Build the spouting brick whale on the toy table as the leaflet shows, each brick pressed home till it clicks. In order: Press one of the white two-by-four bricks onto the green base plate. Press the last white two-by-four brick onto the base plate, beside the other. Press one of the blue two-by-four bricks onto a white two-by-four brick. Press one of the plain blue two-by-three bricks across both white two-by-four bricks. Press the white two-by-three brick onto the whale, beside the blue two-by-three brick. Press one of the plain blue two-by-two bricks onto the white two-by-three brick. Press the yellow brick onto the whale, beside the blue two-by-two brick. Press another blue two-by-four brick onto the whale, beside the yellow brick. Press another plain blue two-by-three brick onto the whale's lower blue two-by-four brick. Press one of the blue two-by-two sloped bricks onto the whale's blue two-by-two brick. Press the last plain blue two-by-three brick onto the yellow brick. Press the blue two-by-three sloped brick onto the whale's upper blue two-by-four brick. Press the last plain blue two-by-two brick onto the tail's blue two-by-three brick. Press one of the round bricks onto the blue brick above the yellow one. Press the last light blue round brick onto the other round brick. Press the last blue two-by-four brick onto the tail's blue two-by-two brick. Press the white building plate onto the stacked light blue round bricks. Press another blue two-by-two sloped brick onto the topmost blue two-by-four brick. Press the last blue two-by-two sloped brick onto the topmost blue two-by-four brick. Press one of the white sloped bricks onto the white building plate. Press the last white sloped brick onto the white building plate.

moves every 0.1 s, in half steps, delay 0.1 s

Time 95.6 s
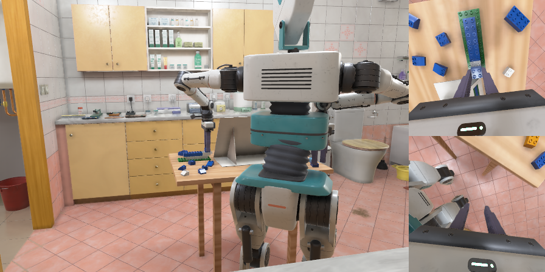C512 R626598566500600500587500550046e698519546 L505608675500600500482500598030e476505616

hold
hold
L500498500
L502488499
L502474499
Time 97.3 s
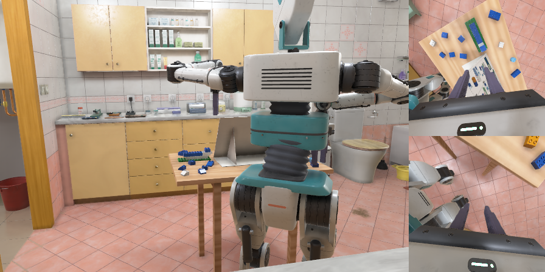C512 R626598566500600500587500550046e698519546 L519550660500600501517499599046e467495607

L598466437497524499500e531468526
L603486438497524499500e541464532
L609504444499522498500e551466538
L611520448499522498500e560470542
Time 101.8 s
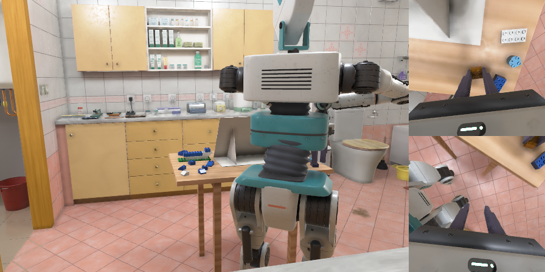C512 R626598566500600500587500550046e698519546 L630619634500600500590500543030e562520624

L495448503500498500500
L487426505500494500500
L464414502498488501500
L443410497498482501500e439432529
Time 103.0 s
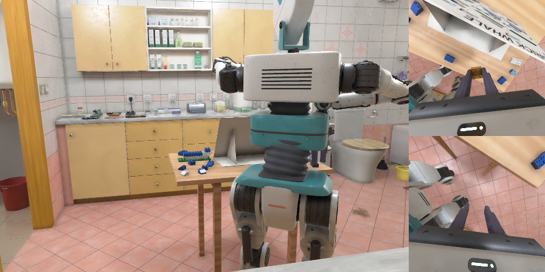C512 R626598566500600500587500550046e698519546 L595570633501600501570499571030e523489633

L415428511499478503500
L415430515499478503500
L413432521499480503500
L410438527498480501500e425486464
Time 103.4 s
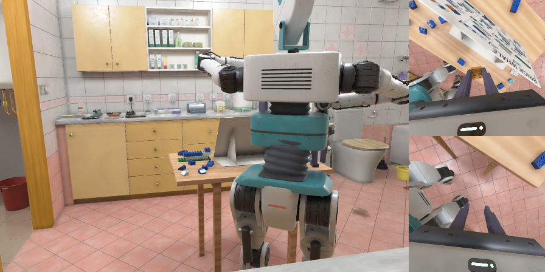C512 R626598566500600500587500550046e698519546 L576554636501600500558499582030e503484628

L407446531498478501500
L406454536499478503500
L402468543499478503500
L401482548501480502500
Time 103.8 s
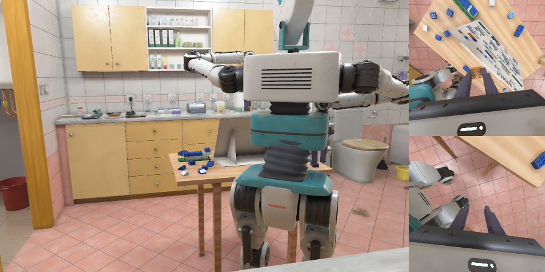C512 R626598566500600500587500550046e698519546 L556543644501600500544500590030e487483620

L400500551501480502500
L402518550501478502500
L406536550501478502500
L412548547501480502500
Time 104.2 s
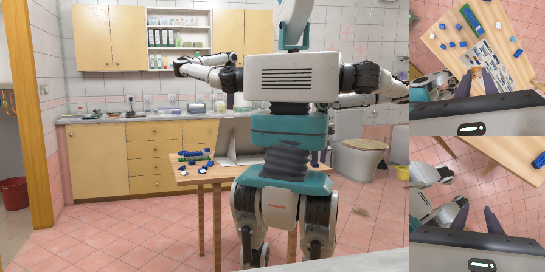C512 R626598566500600500587500550046e698519546 L534544655501600500529500596030e475490613

L417558544501480502500e472522474
L422568541500478500500
L427574538500478500500
L432582533501480502500
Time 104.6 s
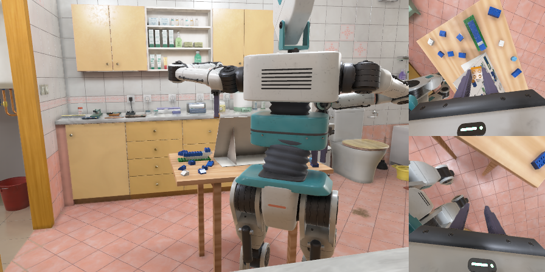C512 R626598566500600500587500550046e698519546 L516558664501600499513501599030e468495608

L439588529503480501500
L444592527503480501500
L449594524503480501500
L456596520500480500500
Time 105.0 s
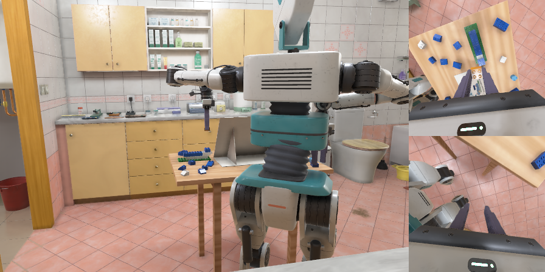C512 R626598566500600500587500550046e698519546 L503578671500600500498500600030e466500606

L468592513500480500500
L480580509503484501500
Re502500499 L490558506503490501500e511502512
L497536502502492499500
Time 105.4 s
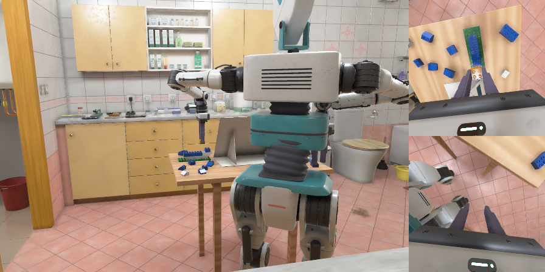C512 R626598566500600500587500550046e698519546 L497597673500600499484500599030e468503609

L501514502
hold
hold
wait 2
L500512500
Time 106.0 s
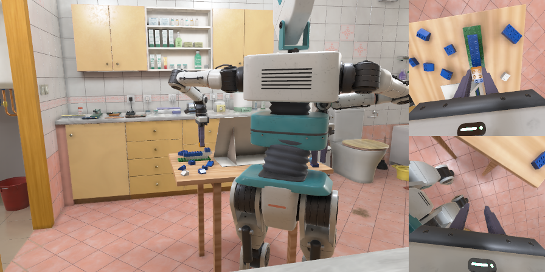C512 R626598566500600500587500550046e698519546 L497600674500600500482500598030e470503610

L501526502500502500500
L501530502
L503526501
L503520501
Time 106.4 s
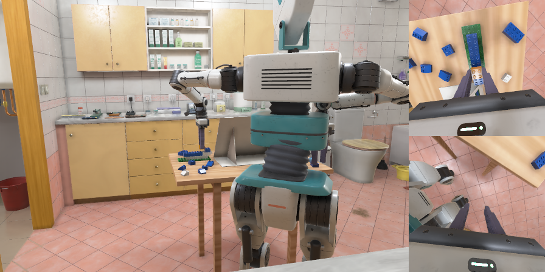C512 R626598566500600500587500550046e698519546 L497604674500600500483500598030e471504611

L500516500
L500514500
L501512497
L501514497498500501500
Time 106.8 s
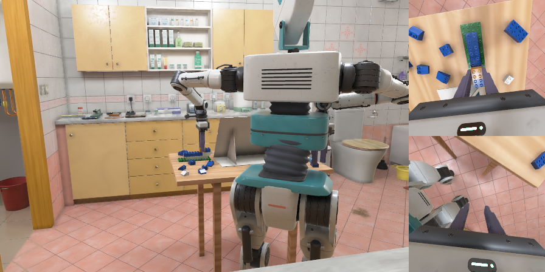C512 R626598566500600500587500550046e698519546 L497608674500600500483500598030e472505612

L501518497
L502516495
hold
hold
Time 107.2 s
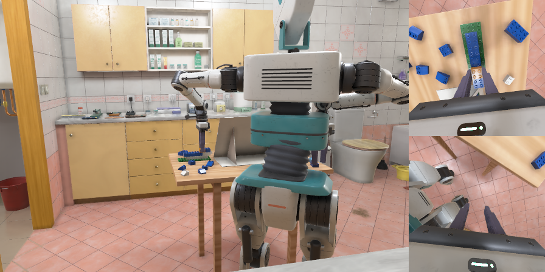C512 R626598566500600500587500550046e698519546 L497608674500600500483500598030e473505613

L501506497
L500502500500500500516
L500500500
hold
hold
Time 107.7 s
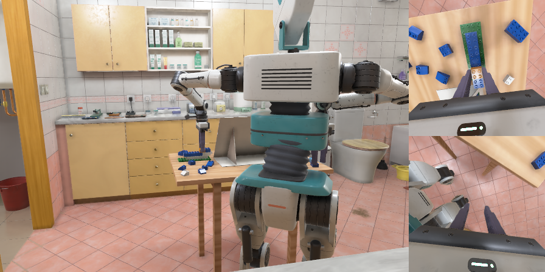C512 R626598566500600500587500550046e698519546 L497608674500600500483500598043e472505612

L500498500
L500490500
L500478500
L497458502
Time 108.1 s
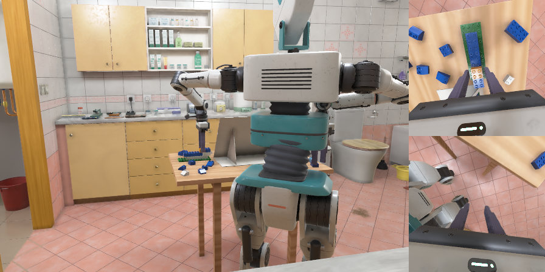C512 R626598566500600500587500550046e698519546 L497608674500600500483500598046e472505612

L491442505
L487436510
L480440513
L482456512
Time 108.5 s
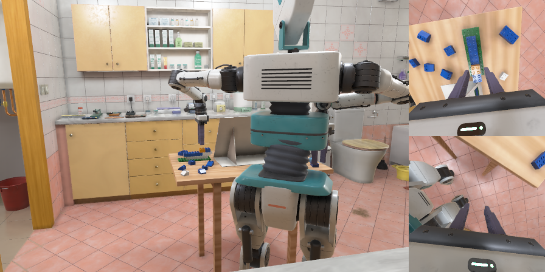C512 R626598566500600500587500550046e698519546 L495596675500600500483500598046e469503609

L486476508
L493490504
hold
hold
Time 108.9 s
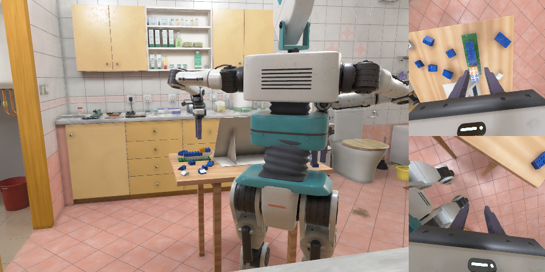C512 R626598566500600500587500550046e698519546 L492589677500600500483500598046e468502608

B501500499
B507500489
B519499472
L505502504 B531499455
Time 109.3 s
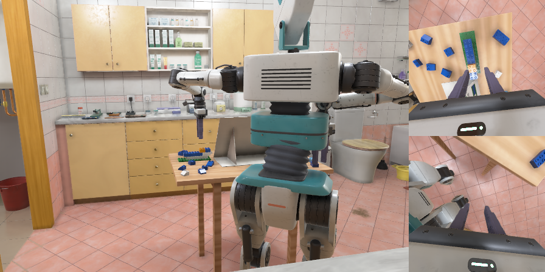C512 R628598566500600500588499548046e699519545 L496589680500600500485500599046e470502611

R504502503 B538498447
L504500503 B538498447
B531499456
B519500473
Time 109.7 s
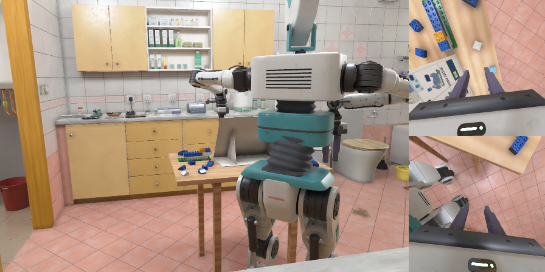C512 R644598571500600500594500534046e709519539 L532590705500600500500500600046e493502638

L495500498
L492500498
hold
hold
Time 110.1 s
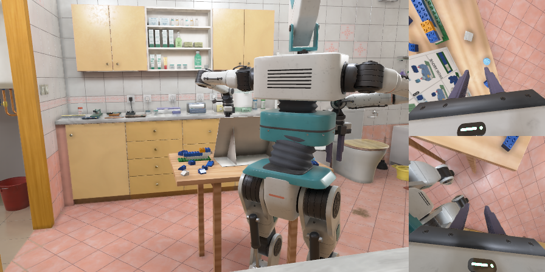C512 R646598572500600500595500531046e712519537 L538590708500600500503500600046e501502647

hold
hold
hold
R500492500 L510504506500502500500
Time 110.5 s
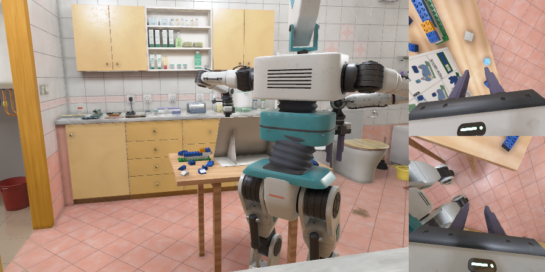C512 R646598572500600500595500531046e712519537 L538590708500600500503500600046e500502646

R500480500 L523508512500508500500
R500466500 L537516518500522500500
R500458500 L547526522500538500500
R500464500 L557538528500554500500
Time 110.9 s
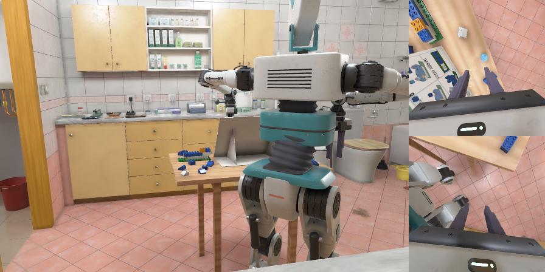C512 R646592572500600500595500531046e712517537 L544592711500600500515500599046e505502649

R500476500 L563544531500566500500
L566548532500572500500
R500498500 L563550531502572499500
L551548526502562499500e571528520
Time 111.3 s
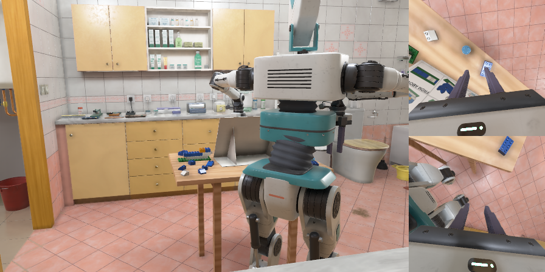C512 R646588572500600500595500531046e713514538 L558602718500600499561501579046e521507657

L536542519500550500500
L523530512500536500500
L510522506502522499500
L501510502502510499500
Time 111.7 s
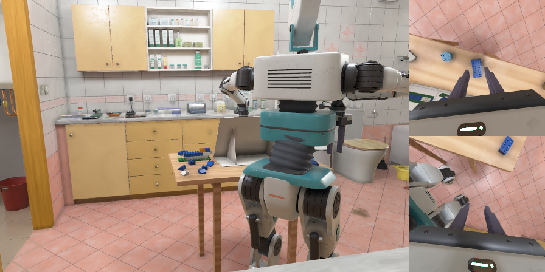C512 R646588572500600500595500531046e713514538 L565611721500600499584501554046e534513660

hold
hold
L501500502
hold
hold
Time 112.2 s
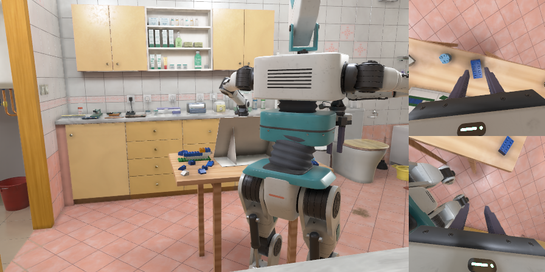C512 R646588572500600500595500531046e713514538 L565611722500600500585500552046e534514660

L500510500
L499522498
L500530500
L500530500
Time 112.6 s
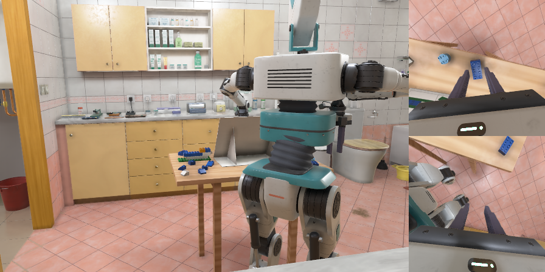C512 R646588572500600500595500531046e713514538 L565614721500600500585500552046e535515660

L500524500
L498518501
hold
L500502500
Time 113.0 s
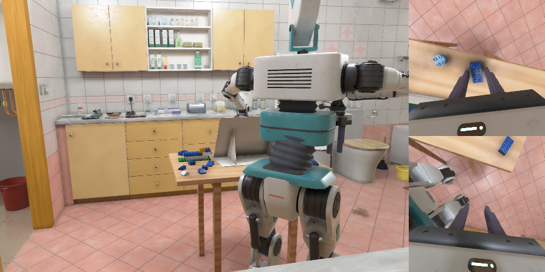C512 R646588572500600500595500531046e713514538 L565619722500600500585500552046e538519659

hold
L500500500501500502460
L500500500501500502460
L500500500500500500460
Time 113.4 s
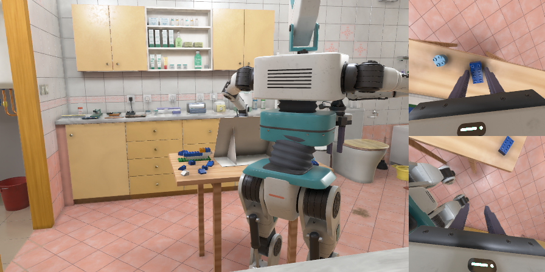C512 R646588572500600500595500531046e713514538 L565620721500600500585500552046e538519659

hold
L500500500500500500460
hold
L500494500
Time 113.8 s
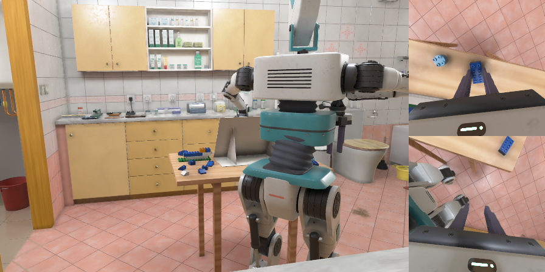C512 R646588572500600500595500531046e713514538 L565619721500600500585500552030e538519659

L500484500
L496472497
L490462494
L475458484500494500500
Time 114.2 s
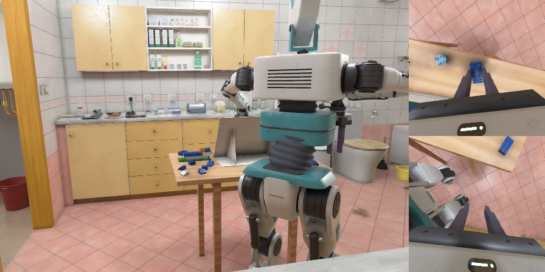C512 R646588572500600500595500531046e713514538 L565616721500600500585500552030e536517660

L454462471499484498500e430456489
L437468460499474498500e414460477
L427472451497468499500
L422474450498464501500
